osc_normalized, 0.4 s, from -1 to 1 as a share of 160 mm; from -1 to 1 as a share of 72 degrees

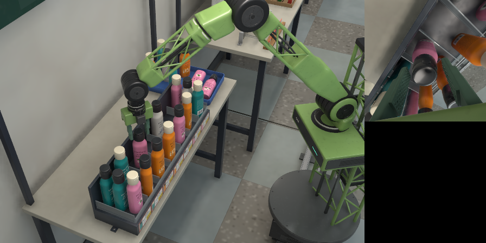R 924 85 229, 0 0 -100, -95 -30 0, 58. Base. Camera 960 1293 1374, -13 -73 -67, -99 17 0

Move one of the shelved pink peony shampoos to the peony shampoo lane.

[0.000, 0.000, 0.000, 0.000, 0.001, -0.007, 0.42, 0.000, 0.000, 0.000]
